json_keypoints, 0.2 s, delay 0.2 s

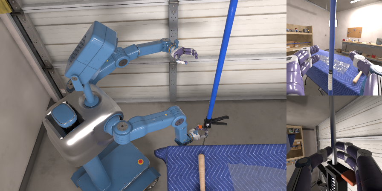R 646 -383 629, 94 -16 -32, 17 99 0, 5, tips 0 -12 145, 12 11 146, -12 11 146. L 661 -185 1190, -10 -98 17, -100 10 -1, 65, tips 0 42 146, 12 -40 147, -12 -40 147. Camera -189 -842 2216, 36 50 -78, 74 -67 -9
{"right": {"points": [533.6, -363.5, 666.6, 643.7, -395.1, 628.7, 647.9, -370.1, 628.6], "thumb": [0.0, -11.9, 144.9], "index": [11.5, 10.5, 146.0], "middle": [-11.5, 10.7, 145.8]}, "left": {"points": [672.2, -67.0, 1170.2, 618.4, -180.7, 1189.8, 702.9, -188.8, 1190.6], "thumb": [0.0, 41.6, 145.6], "index": [11.5, -40.4, 146.5], "middle": [-11.5, -40.4, 146.5]}}

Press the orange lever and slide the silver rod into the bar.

{"right": {"points": [535.9, -363.7, 669.1, 645.0, -392.8, 627.3, 648.4, -373.1, 627.4], "thumb": [0.0, 7.7, 133.9], "index": [11.5, -5.0, 138.7], "middle": [-11.5, -5.7, 138.3]}, "left": {"points": [673.2, -67.2, 1169.9, 619.3, -180.9, 1189.5, 704.1, -189.1, 1190.2], "thumb": [0.0, 41.8, 145.6], "index": [11.5, -40.9, 146.4], "middle": [-11.5, -40.9, 146.4]}}
